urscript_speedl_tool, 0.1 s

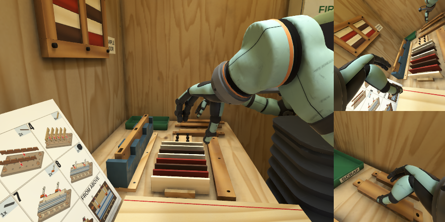R 160 277 1055, -53 85 3, 6 0 100, 54, tips 13 6 105, 18 72 105, 3 73 105. L 53 127 385, -20 94 28, 54 34 -77, 59, tips 12 -4 105, 17 -75 106, 4 -75 105. Base. Camera 353, 0 24 97, 100 1 0

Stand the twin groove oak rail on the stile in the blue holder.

speedl(in_tool([-0.027, 0.009, 0.035, -0.05, 0.01, 0.08]), a=5) # right
rq_move(84) # right
set_thumb([0.000, 0.000, 0.000]) # right
set_index([0.000, 0.000, 0.000]) # right
set_middle([0.000, 0.000, 0.000]) # right
speedl(in_tool([0.000, 0.000, 0.000, 0.00, 0.00, 0.00]), a=5) # left
rq_move(70) # left
set_thumb([0.000, 0.000, 0.000]) # left
set_index([0.000, 0.000, 0.000]) # left
set_middle([0.000, 0.000, 0.000]) # left
set_base([0.000, 0.000, 0.00])
